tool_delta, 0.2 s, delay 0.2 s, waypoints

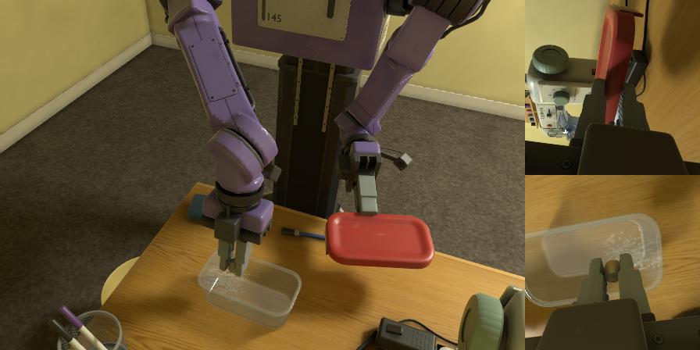R -33 568 440, -7 99 -16, -92 0 39, 16. L 193 542 532, -5 21 -98, 1 98 21, 16. Camera 652, 1 65 76, 100 -2 0

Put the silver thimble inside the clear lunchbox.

R494500532500499501484 L500500500500500500497
